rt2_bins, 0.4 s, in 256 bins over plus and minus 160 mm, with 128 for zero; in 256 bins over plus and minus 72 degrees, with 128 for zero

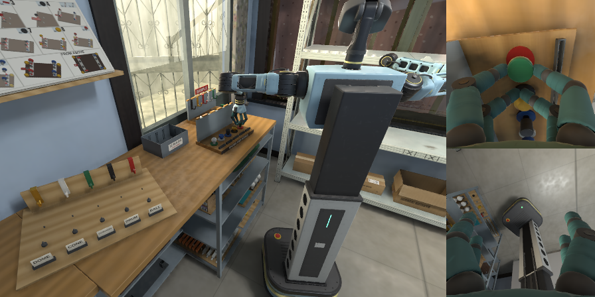R 347 -300 271, 0 0 -100, -68 -73 0, 112, tips 19 -66 131, 19 66 131, -19 66 131, -19 -66 131. L 462 428 69, 1 0 -100, -62 -79 -1, 27, tips 18 21 130, 19 -22 130, -19 -7 127, -19 5 126. Base. Camera -873 420 676, 85 7 -52, 9 -100 0

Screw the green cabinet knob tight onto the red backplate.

0 128 128 128 128 128 128 0 128 128 128 128 128 128 128 128 128 128 128 128 136 131 128 128 128 59 226 128 128 128 128 128 128 128 128 128 128 128 128 128 128 128
